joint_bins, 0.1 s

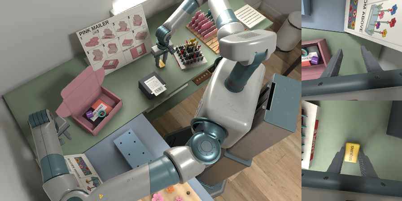R joints 95 62 -123 127 -106 66 -77, 442 -338 16, 0 0 -100, 58 81 0, 39. L joints 94 54 -96 94 -88 87 27, 631 375 162, 0 0 -100, 22 98 0, 55. Torso joints 685. Base. Camera 162 520 1185, 17 -44 -88, -91 -41 3

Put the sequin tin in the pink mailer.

135 130 130 131 134 133 127 66 128 128 128 128 128 128 128 109 128 128 128 128
